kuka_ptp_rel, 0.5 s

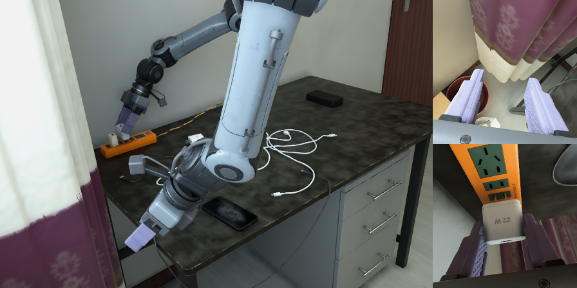R joints 36 16 -34 43 -41 -17 16, 636 -156 830, 41 44 -80, -73 68 0, 44. L joints -4 87 -70 114 28 -22 -106, 315 442 906, 67 -4 -74, -6 -100 0, 50. Torso joints 571. Base. Camera 19 992 1380, 23 -86 -45, -97 -22 -7

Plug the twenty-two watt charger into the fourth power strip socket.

R: PTP_REL {A1 -3.10, A2 1.32, A3 1.65, A4 1.59, A5 1.93, A6 6.33, A7 -2.21}
R: GRIP(34.1)
